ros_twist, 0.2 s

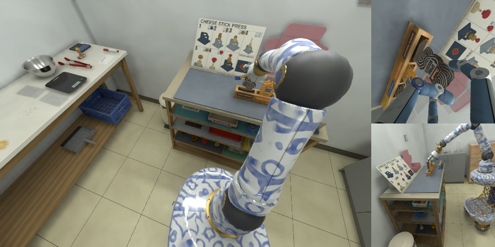R 657 -173 961, 64 -21 -74, 71 -22 67, 62, tips 0 28 102, 39 22 147, -39 22 147. Base. Camera 12 154 1436, 58 2 -82, 4 -100 0

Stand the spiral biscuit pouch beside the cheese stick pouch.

twist: {linear: {x: 0.000, y: 0.000, z: 0.000}, angular: {x: 0.00, y: 0.00, z: 0.00}}
gripper: {position: 0.060}
thumb: {thumb_x: 0.000, thumb_y: 0.000, thumb_z: 0.000}
index: {index_x: 0.000, index_y: 0.000, index_z: 0.000}
middle: {middle_x: 0.000, middle_y: 0.000, middle_z: 0.000}
cmd_vel: {linear: {x: 0.000, y: 0.000}, angular: {z: 0.00}}
